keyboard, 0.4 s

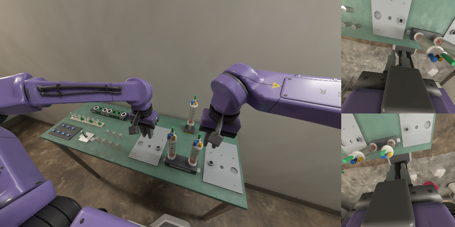R 133 331 216, 0 100 1, 96 0 -29, 17. L -97 393 297, 0 100 0, 96 0 -30, 17. Base. Camera 644, 0 68 73, 100 0 0

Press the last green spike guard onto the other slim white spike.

R> d49 f47
